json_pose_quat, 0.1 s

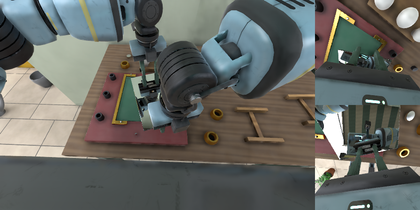R 337 -31 894, 2 0 -100, 32 -95 0, 40. L 565 46 896, -1 0 -100, 32 -95 0, 40. Base. Camera 204 2 1227, 52 2 -85, 4 -100 0
{"right": {"position": [0.337, -0.031, 0.894], "rotation": [0.000, -0.987, -0.163, -0.009], "gripper": 0.040}, "left": {"position": [0.565, 0.046, 0.896], "rotation": [0.000, 0.987, 0.163, -0.006], "gripper": 0.040}, "base": [0.000, 0.000, 0.000]}

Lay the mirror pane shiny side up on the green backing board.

{"right": {"position": [0.351, -0.003, 0.901], "rotation": [0.002, -0.993, -0.119, -0.025]}, "left": {"position": [0.567, 0.049, 0.900], "rotation": [-0.002, 0.993, 0.118, -0.023]}}
